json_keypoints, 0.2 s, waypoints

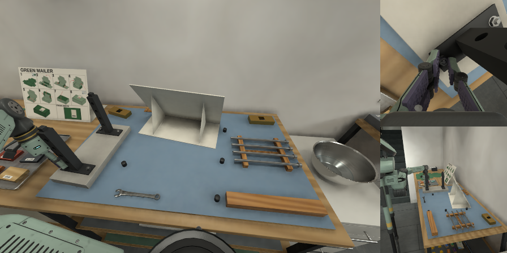R 562 523 68, -3 -19 -98, -69 -71 15, 13. Base. Camera 240 3 557, 75 3 -66, 3 -100 0
{"arm": {"points": [565.2, 545.5, 186.0, 573.0, 535.0, 65.5, 550.1, 511.6, 70.7]}, "base": [0.0, 0.0, 0.000]}

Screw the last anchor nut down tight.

{"arm": {"points": [566.1, 545.7, 186.2, 578.8, 529.4, 66.9, 548.4, 519.3, 69.4]}, "base": [-0.1, -0.1, 0.000]}
